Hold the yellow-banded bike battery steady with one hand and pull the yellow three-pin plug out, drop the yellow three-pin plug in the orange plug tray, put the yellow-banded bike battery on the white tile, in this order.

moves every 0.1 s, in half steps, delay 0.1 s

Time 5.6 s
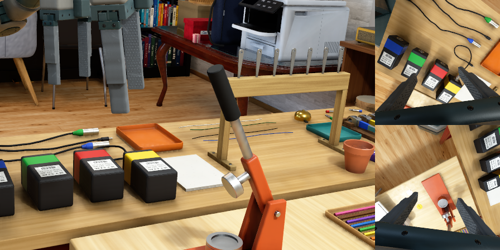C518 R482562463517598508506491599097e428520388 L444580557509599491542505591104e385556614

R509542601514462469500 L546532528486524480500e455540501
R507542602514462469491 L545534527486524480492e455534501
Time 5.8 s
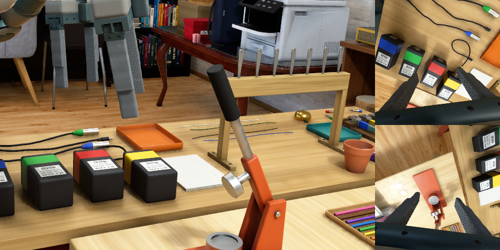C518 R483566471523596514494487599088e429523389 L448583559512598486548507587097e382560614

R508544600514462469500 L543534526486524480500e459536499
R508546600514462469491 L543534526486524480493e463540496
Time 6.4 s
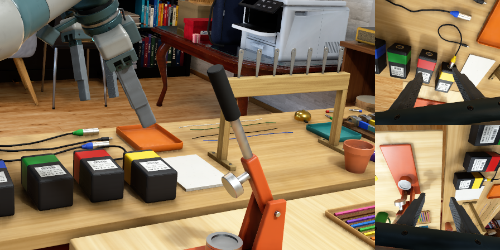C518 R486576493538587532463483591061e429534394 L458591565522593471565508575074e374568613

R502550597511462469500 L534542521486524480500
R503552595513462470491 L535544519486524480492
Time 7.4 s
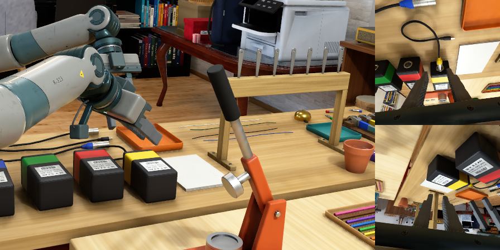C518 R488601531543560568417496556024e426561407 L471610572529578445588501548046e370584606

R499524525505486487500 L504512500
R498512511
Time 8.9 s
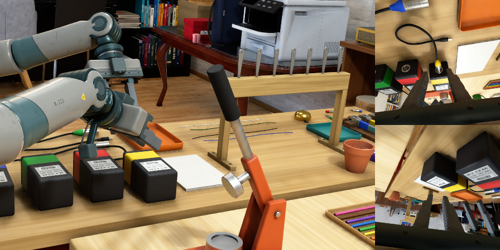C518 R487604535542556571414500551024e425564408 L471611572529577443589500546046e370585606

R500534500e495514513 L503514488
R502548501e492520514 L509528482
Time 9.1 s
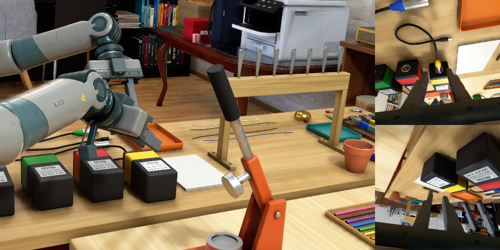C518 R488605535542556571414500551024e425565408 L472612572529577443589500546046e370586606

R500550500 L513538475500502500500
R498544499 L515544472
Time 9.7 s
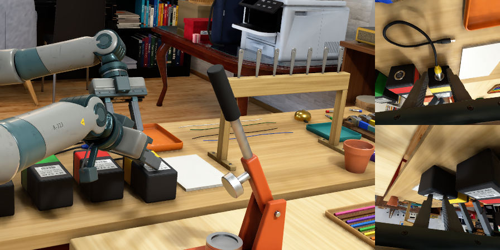C518 R488614535542555572414500551024e422570410 L475622566529577443589500545046e373589603

R499536497 L508524484
R500538496496502502500 L507520485
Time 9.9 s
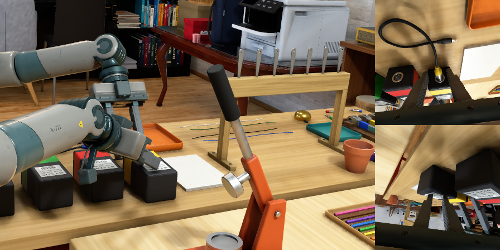C518 R487614536543554573414500550024e422571410 L475624565529577443589500545046e373590603

R501538494 L507518488
hold
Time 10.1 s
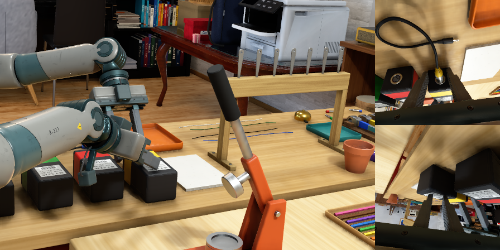C518 R487614536543552574414500550024e422572410 L476625563529577443589500545046e373591602

hold
L501502498
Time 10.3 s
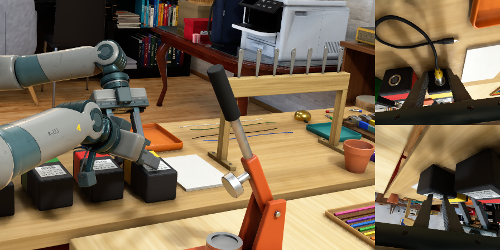C518 R487614536543552574414500551024e422572410 L476626563529577443589500545046e374591602

L501500498500500500460
L501500498500500500460
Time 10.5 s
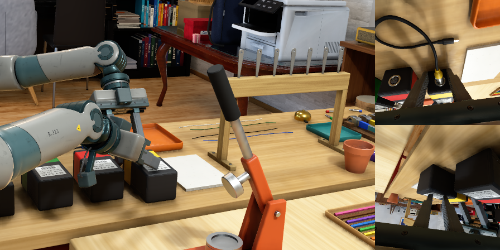C518 R487614536543552574414500551024e422573410 L476627563529577443589500545046e374591602

L500498500500500500462
L498498499
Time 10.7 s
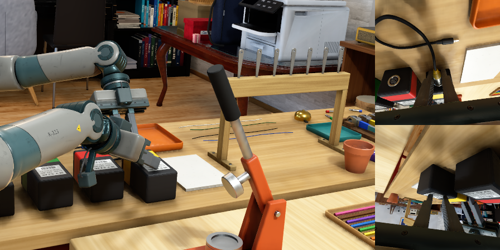C518 R487614536543552574414500551024e422573410 L477627563529577443589500545018e374591602

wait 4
L495498509
L489498519
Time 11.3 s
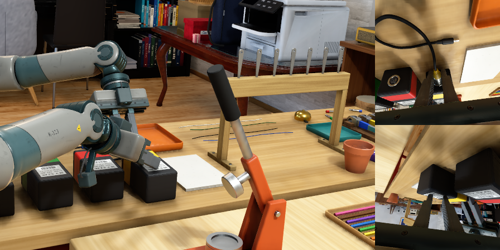C518 R487614536543552574414500551024e422573410 L477627563529577443589500545018e374592602

L483498529
L478498540
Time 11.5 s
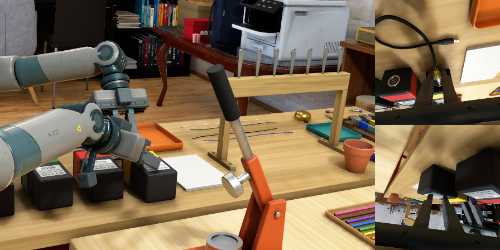C518 R488614536543551574414500550024e422573410 L476627563529576442589500545018e373592601

L477498547
L476498551
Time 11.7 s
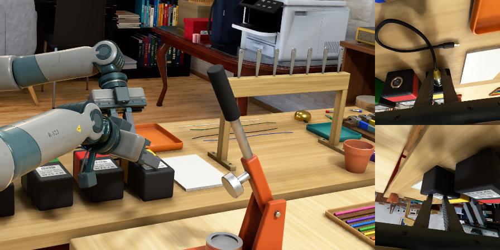C518 R487614536543552574414500551024e422573410 L474627567529576442589500545018e371592602

R502538489
R503538488 L490498524
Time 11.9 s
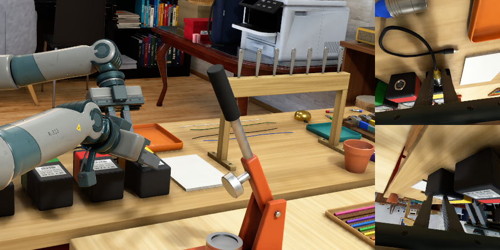C518 R487614536543552574414500551024e422573410 L473627569529576442589500545018e370592602

L495498513
hold
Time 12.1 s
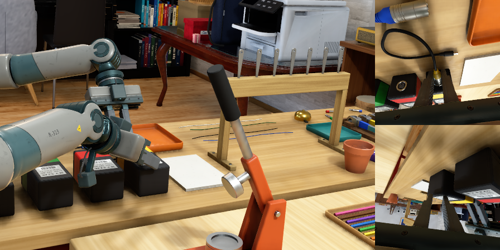C518 R487614536543552574414499551024e422573410 L472627570529576442589500545018e370591602

hold
hold
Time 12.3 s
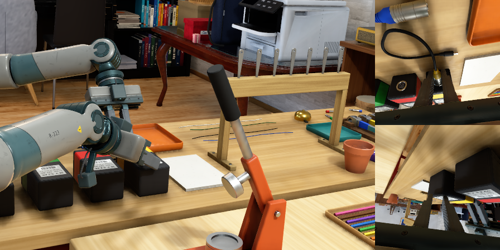C518 R487614536543552574414498551024e422573410 L472627570529576442589500545018e370591602

R502526492 L499498506
R502514492 L501498503
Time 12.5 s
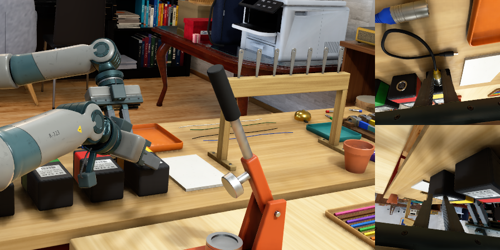C518 R487614536542552574414498551024e422573410 L472627570529576442589500545018e369591602

R502502492 L503498499
R501492494 L505498496
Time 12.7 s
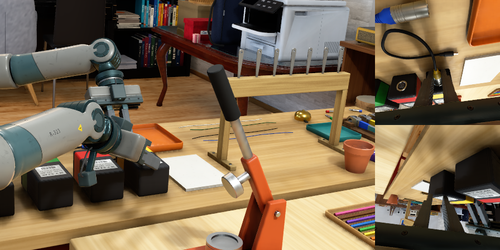C518 R488614536542553573414499551024e422572410 L472627570529576442589500545018e370591603

R500488496 L510498483
R498484496 L514498469
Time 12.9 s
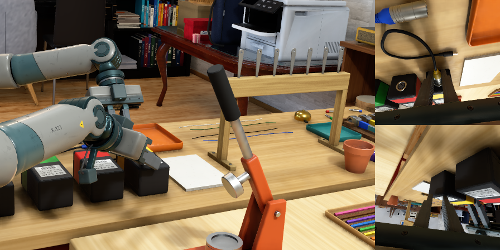C518 R488614535542555572414499551024e422571410 L473627570529576442589500545018e370591603

R498486496 L518498457
L517498456
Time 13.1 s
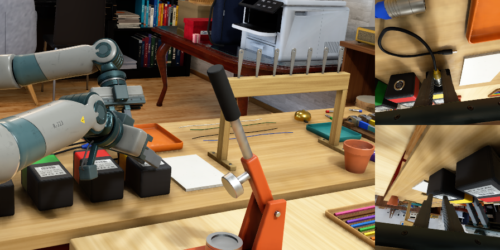C518 R488613535542556571414500551024e423570410 L475627567529577443589500545018e371591602

R498502496 L513498466
R496510500
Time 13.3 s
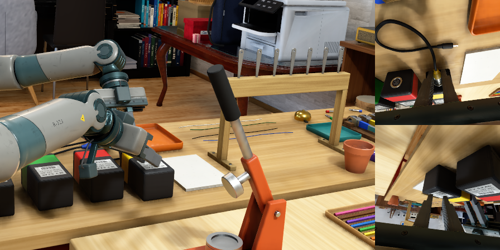C518 R488613535543556571414500551024e423570410 L476627564529577443589500545018e373591602

R495520501 L503498490
R495528501
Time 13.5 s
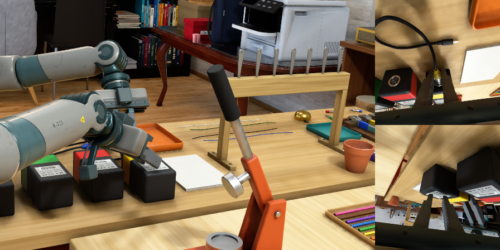C518 R488614535542556571414500551024e423570410 L476627563529577443589500545018e373591602

R496532500
R498540496e495514513
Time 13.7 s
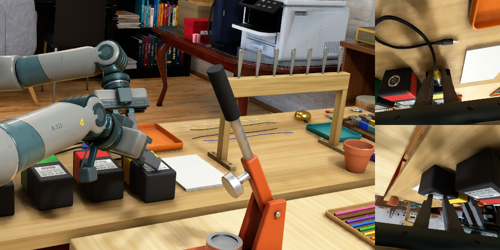C518 R488614536543555572414500551024e422571410 L476627563529577443589500545018e373591602

R501550494
R502558492
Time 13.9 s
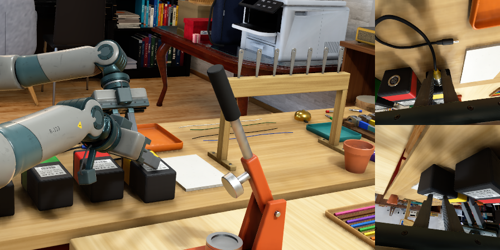C518 R487614536543553573414500551024e422572410 L476627563529577443589500545018e374591602

hold
hold
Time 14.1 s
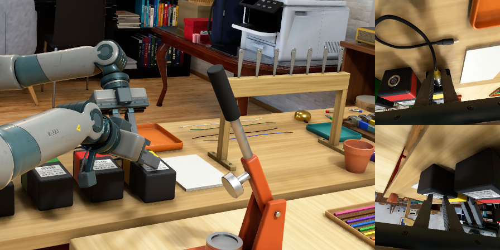C518 R487614536543551574414500550024e422572410 L476627563529577443589500546018e374591602

R502560489
hold
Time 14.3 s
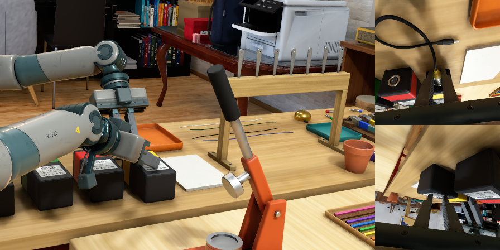C518 R487614536544550575414500550024e421573410 L476627563529577444589500546018e374591602

hold
L494500506
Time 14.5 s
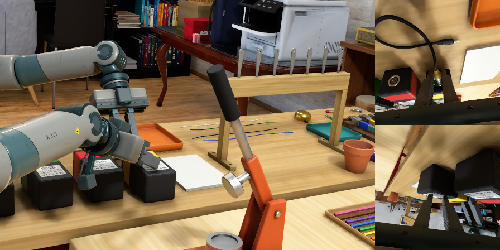C518 R487614536544550575414500550024e421574410 L476627563529577443589500546018e374591602

L490500517
L484498527
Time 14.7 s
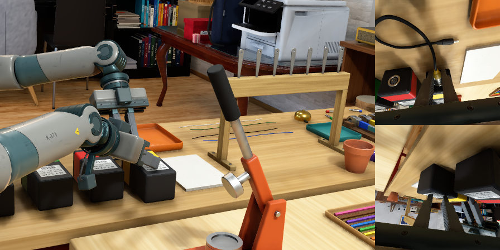C518 R487614536544550575414500550024e421574410 L476627563529577443589499545018e374591602

L479498539
L474498547
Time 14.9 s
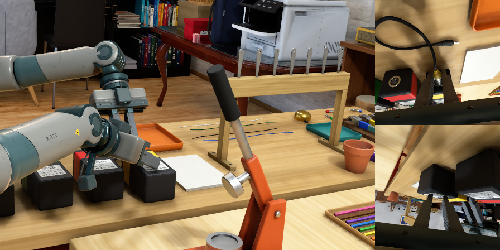C518 R488614536544549575414500550024e421574410 L476627564530576443589499545018e373592601

L475498546
R502560489
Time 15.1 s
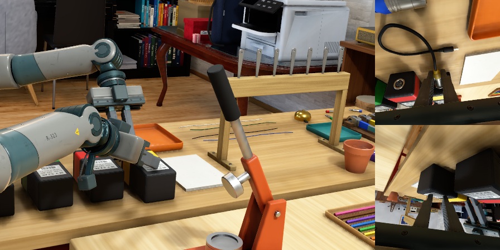C518 R487614537544550575413500550024e421574410 L473626570529576443589500545018e370591602

L495502516
R503560488
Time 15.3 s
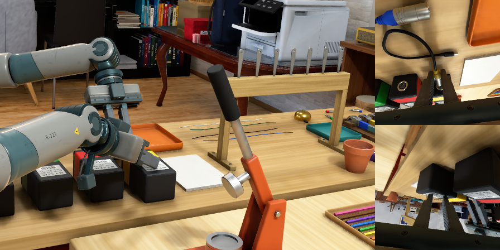C518 R487614537544550575413500550024e421574410 L472626571529576442589500545018e370591603

hold
hold
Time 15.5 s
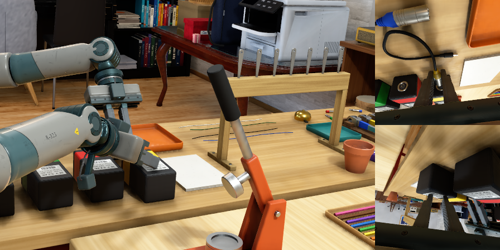C518 R487614537544549575414500550024e421574410 L472626571529577443589500545018e370591603

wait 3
L504504500
R504560486
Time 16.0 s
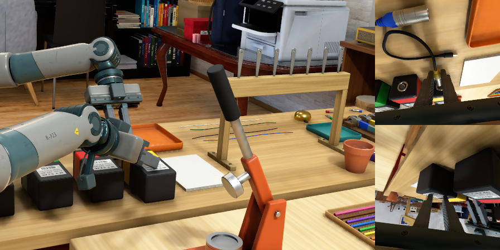C518 R487614537544549575414500550024e421574410 L472626571529577443589500545018e370591603

L506504501
hold
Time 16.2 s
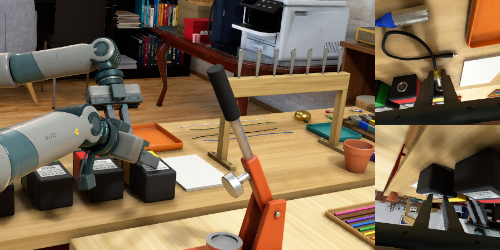C518 R487614537544549575413500550024e421574410 L472627571529577443589500545018e370591603

hold
hold
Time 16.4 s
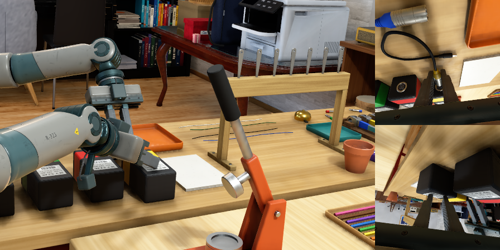C518 R487614537544549575413500550024e421574410 L472627572529577443589500545018e370591603

R503538488 L500488512502500501500
R503514488 L498472527503498502500
R502482489 L499450553507498504500
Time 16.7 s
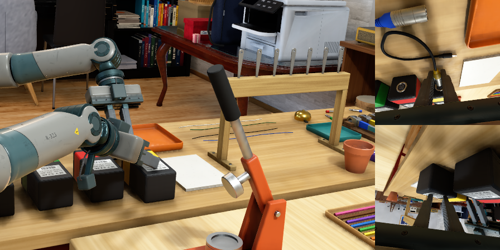C518 R487614536543550575414500550024e421573410 L472626572529577443589500545018e370590603

R495448490 L500434574509498505500
R477418484e522442478 L508428596510498506500
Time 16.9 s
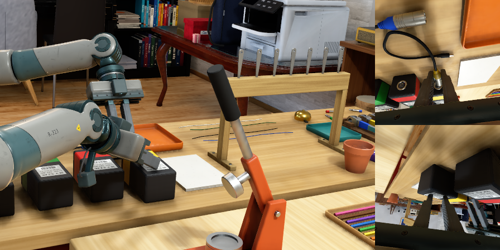C518 R488614535543553573414500551024e422572410 L472624575529578444589500545018e370588604

R453400470 L514432609510498506500
R428416445 L526450616513498505500e552412529
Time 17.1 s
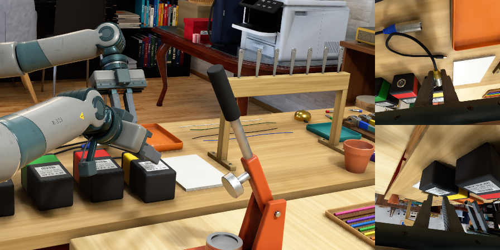C518 R487609535543555572414500551024e424568408 L473618583528579446589500546018e372584607

R409436427 L537472620513498505500
R395454414 L549498620515498507500
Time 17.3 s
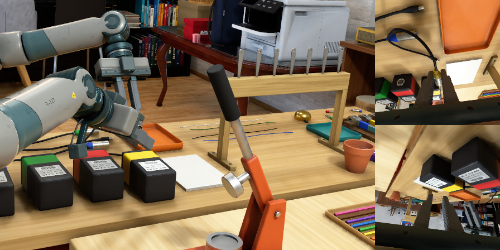C518 R481600530543556571414500551024e425565399 L476613594526582449589501546018e378573610

R390462411 L552518615513498505500
R391468414 L546544602511498504500
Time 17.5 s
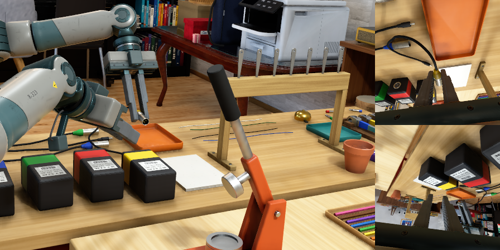C518 R472597523543556571414500552024e424566390 L480613603524584451589501546018e384567611

R398470420 L534564583511496502500
R417476436 L520574556
